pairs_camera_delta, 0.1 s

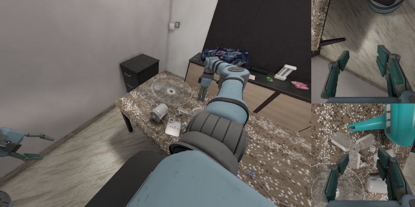R 330 -52 733, 5 78 62, -55 54 -64, 64. L -490 190 450, 18 52 84, -29 84 -46, 63. Camera 791, 0 -67 -74

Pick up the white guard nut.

R: position x=-30 y=+27 z=+22 rotation rx=-1.5 ry=-2.9 rz=-6.2 | L: position x=+24 y=-16 z=+16 rotation rx=+2.5 ry=-0.8 rz=-12.1 grip=+1
